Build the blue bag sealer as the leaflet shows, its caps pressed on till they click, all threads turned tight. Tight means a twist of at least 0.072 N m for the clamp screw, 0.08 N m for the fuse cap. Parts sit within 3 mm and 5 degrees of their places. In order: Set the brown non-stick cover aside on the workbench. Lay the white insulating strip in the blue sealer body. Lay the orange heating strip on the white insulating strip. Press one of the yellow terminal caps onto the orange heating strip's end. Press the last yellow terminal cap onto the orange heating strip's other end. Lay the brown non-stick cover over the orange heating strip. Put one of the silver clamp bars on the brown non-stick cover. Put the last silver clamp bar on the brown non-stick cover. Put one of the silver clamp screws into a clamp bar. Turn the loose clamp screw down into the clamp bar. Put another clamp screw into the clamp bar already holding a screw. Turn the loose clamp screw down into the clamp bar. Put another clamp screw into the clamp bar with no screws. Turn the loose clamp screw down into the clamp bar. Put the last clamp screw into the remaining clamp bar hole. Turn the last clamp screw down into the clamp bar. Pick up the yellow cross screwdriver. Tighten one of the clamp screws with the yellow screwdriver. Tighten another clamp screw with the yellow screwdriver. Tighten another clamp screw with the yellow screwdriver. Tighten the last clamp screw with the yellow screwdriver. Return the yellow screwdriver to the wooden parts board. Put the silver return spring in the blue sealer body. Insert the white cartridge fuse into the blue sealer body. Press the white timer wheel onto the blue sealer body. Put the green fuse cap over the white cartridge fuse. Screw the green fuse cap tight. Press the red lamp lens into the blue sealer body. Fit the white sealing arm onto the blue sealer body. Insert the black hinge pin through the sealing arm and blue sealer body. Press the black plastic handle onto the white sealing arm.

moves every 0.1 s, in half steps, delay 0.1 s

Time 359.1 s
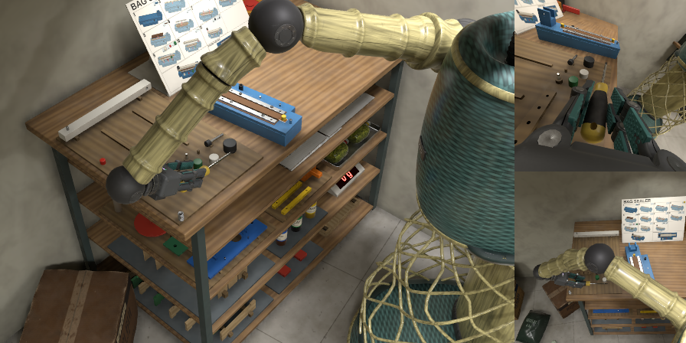C544 R461792549555550567577500436032e511686555

R502464500e500466500
R500466502e498468500
R500464500e498466500
R500464498e498464500
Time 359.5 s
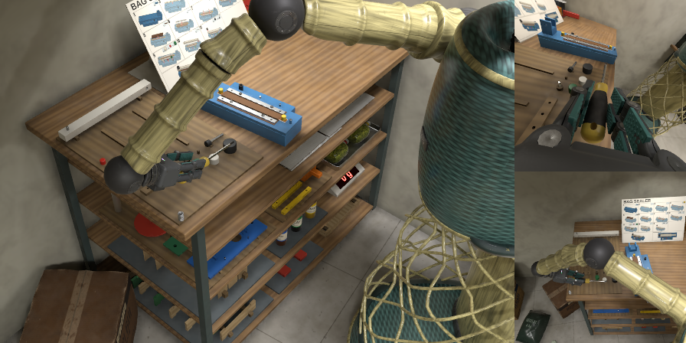C544 R461784549555550567577500436032e511678555

R500458500e500460500
R500460500e500462500
R502462500e500464500
R502466500e500466498
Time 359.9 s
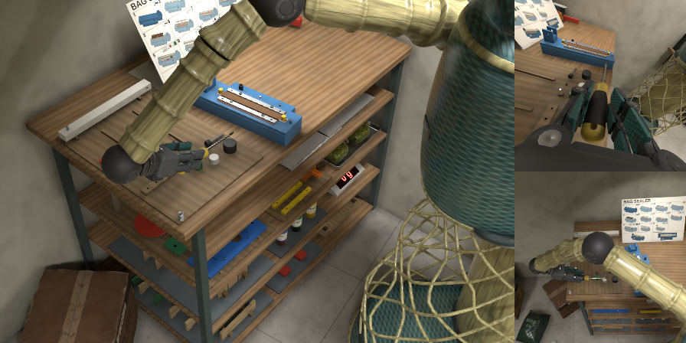C544 R461776549555550567577500436032e511670555

R500466500e500466498
R500464498e498466500
R500464498e498466500
R500472500e496470499
